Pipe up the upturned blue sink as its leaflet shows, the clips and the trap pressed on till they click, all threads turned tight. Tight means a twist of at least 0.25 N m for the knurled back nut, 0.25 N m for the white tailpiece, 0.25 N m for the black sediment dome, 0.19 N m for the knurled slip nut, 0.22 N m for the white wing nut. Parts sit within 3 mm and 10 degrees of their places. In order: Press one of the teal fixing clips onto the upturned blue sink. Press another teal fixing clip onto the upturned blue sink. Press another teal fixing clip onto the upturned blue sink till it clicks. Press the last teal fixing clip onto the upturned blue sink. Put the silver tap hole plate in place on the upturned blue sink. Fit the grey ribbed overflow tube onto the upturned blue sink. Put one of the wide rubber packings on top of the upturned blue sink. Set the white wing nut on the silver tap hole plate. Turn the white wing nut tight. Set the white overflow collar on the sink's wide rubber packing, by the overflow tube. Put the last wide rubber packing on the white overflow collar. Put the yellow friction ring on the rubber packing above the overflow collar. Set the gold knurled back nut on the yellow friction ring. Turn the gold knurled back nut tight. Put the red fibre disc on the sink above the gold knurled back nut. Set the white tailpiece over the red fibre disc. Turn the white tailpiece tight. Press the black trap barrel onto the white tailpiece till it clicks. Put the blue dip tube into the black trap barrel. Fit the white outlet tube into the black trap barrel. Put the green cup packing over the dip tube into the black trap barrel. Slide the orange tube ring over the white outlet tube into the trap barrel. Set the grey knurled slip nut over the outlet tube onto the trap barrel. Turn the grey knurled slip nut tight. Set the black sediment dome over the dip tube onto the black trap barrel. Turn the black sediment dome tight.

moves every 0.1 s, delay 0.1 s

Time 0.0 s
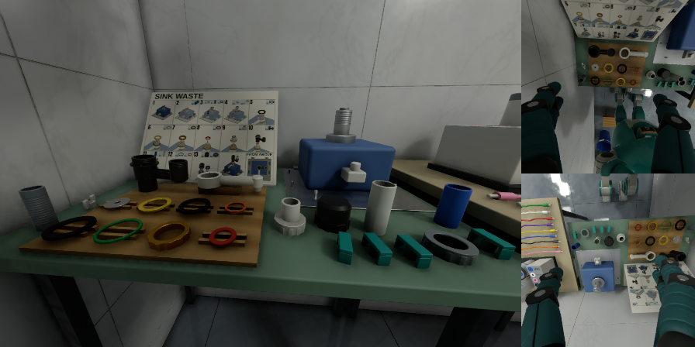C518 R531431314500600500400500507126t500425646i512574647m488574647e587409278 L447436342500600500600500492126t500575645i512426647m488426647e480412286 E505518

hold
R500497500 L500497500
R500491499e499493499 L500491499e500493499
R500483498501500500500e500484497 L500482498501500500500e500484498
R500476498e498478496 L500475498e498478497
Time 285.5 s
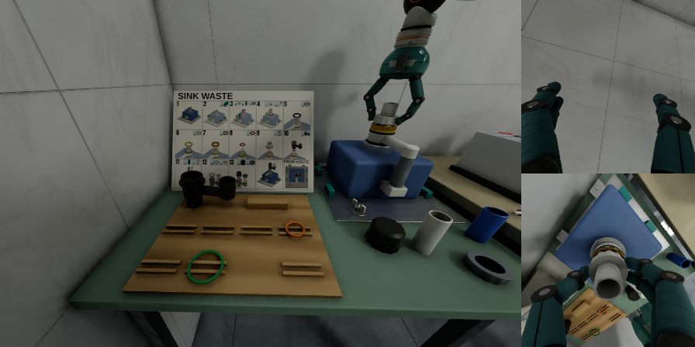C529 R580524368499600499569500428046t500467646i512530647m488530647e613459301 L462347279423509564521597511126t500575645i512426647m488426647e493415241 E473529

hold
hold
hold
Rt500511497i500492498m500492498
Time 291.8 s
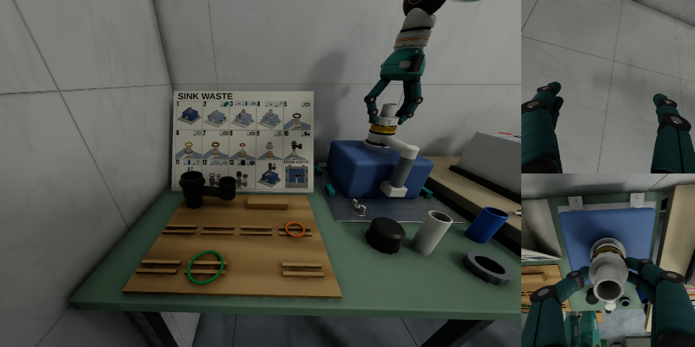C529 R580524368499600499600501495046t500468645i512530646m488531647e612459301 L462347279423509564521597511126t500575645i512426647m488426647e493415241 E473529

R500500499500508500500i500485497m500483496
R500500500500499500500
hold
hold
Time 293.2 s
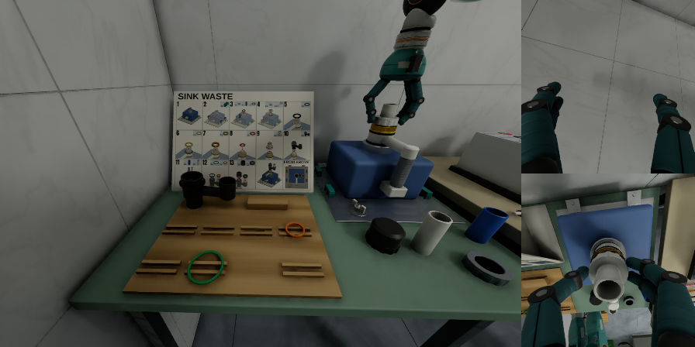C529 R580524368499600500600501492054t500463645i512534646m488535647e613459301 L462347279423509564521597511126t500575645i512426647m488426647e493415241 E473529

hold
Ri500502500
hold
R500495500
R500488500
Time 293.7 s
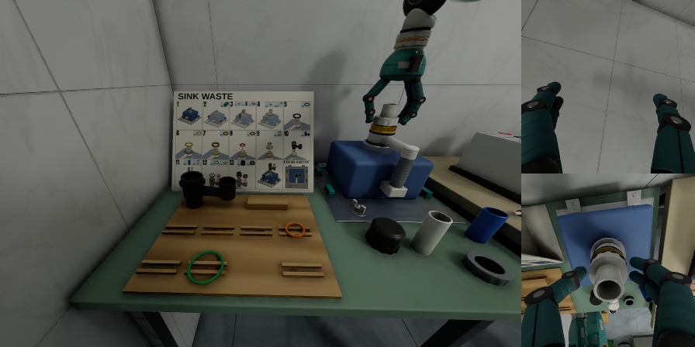C529 R580524368499600499600500492062t500460645i512539646m488539647e613459301 L462347279423509564521597511126t500575645i512426647m488426647e493415241 E473529

R499478500
R496470499500499500500t500498500i500503500m500502500
R487470497500496500500t500497500m500503500
R477474494500492500500
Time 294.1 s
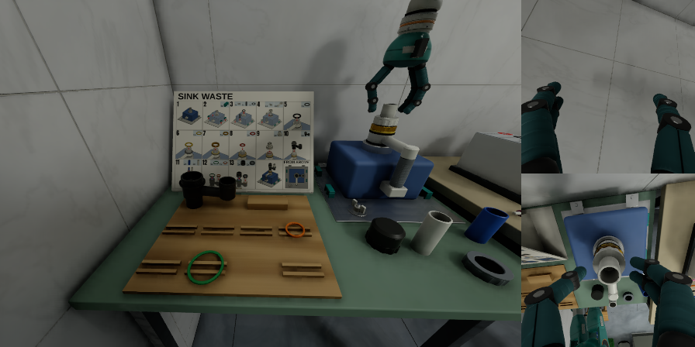C529 R578514368499600500600501494064t500459645i512540646m488540647e612456301 L462347279423509564521597511126t500575645i512426647m488426647e494415241 E473529

R463484492499486501500
R452495490499482501500
R445502489500480501500
R442504489500479501500
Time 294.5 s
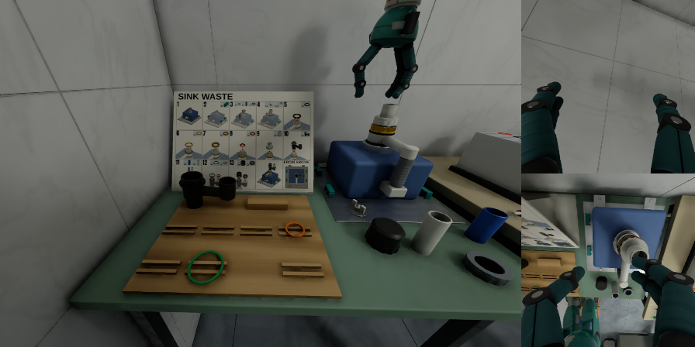C529 R561508364499600499599502516067t500457645i512541646m488541647e606459307 L462347279423509564521597511126t500575645i512426647m488426647e493415241 E473529

R441505488500479501500e475511519
R442505488500480501500e472509519
R442505488500479501500e468510519
R443506488500479501500
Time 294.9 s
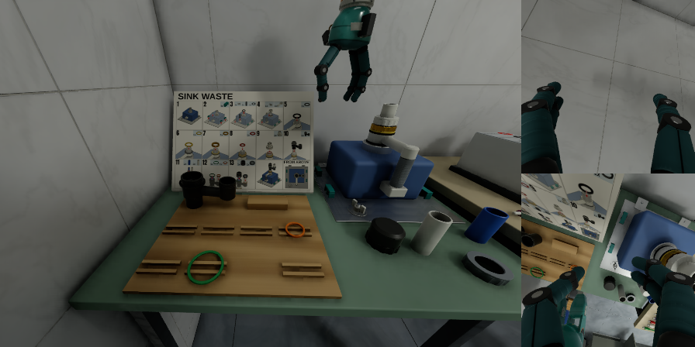C529 R535510359498600499589503546067t500457645i512541646m488542647e594463315 L462347279423509564521597511126t500575645i512426647m488426647e493415241 E473529

R443509488500479502500
R444514488500479501500
R444517488501479501500
R445519489501479502500
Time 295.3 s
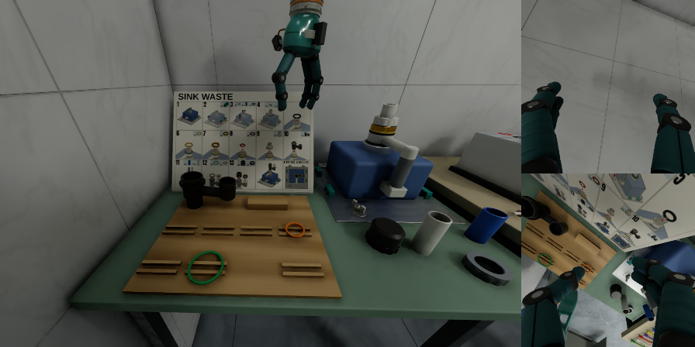C529 R510515353497600498570503572067t500457645i512541646m488542647e576470322 L462347279423509564521597511126t500575645i512426647m488426647e494415241 E473529

R445521489501479502500
R445522489501479502500e456510505
R445522489501479502500
R446521489501480501500
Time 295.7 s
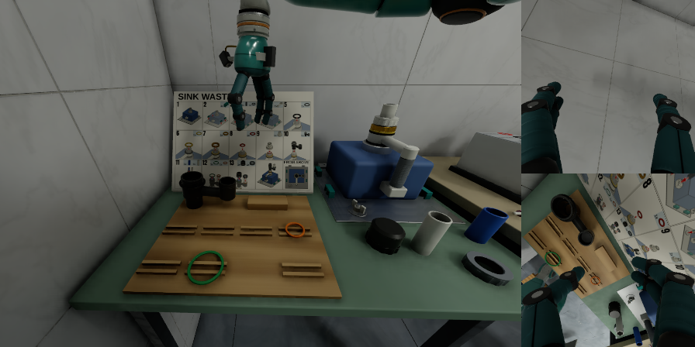C529 R486524348495600498543504590067t500457645i512541646m488542647e557475324 L462347279423509564521597511126t500575645i512426647m488426647e494415241 E473529

R447522488501480501500
R449522489501480502500
R456522491501483502500
R466522493501487501500
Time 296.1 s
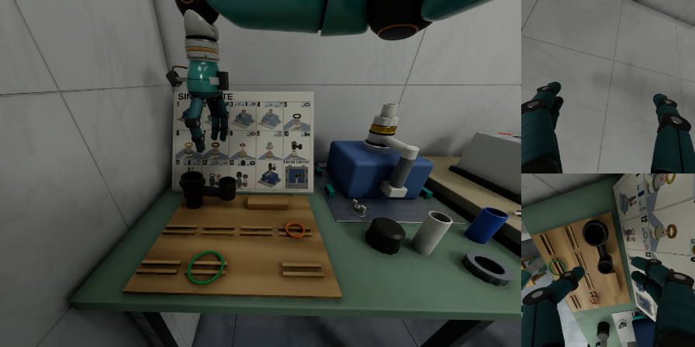C529 R463534343494600497514503599067t500457645i512541646m488542647e536480321 L462347279423509564521597511126t500575645i512426647m488426647e494415241 E473529

R479519496501492501500
R490514498501496501500
R497508499
hold
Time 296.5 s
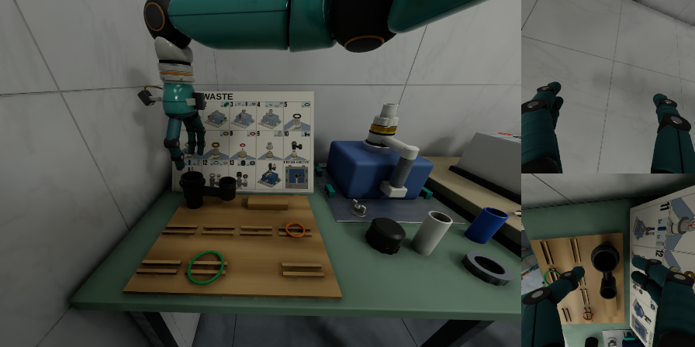C529 R456541341494600498504502600067t500457645i512541646m488542647e530482319 L462347279423509564521597511126t500575645i512426647m488426647e494415241 E473529

hold
hold
hold
R501503499500500501500
R501508497500499501500
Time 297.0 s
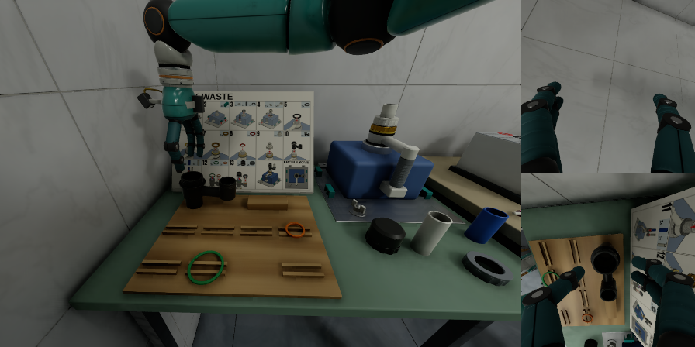C529 R455541341493600498504502600067t500457645i512541646m488542647e531483319 L462347279423509564521597511126t500575645i512426647m488426647e494415241 E473529

R502515495501499502500
R502519495501499503500
R502521497e506509500
R501519498
